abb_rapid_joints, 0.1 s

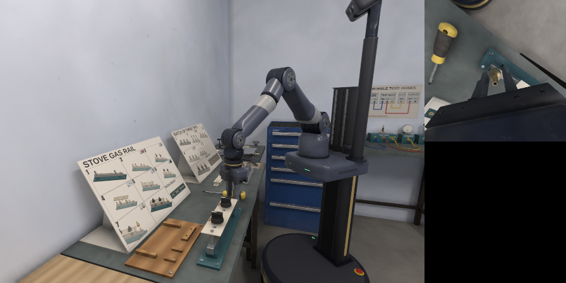R joints -16 61 62 0 56 5, 611 161 69, 1 0 -100, -19 98 0, 32. Torso joints 546. Base. Camera 951 833 438, -35 -91 -20, -93 36 -2
MoveAbsJ [-16.2,61.4,61.7,0.2,56.3,5.0], vmax, fine, tool0;
g_MoveTo 31.6;
Set_torso [546.0];
Set_base [0.0,0.0,0.0];

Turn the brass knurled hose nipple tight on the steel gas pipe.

MoveAbsJ [-16.3,61.3,61.9,0.0,56.0,-22.8], vmax, fine, tool0;
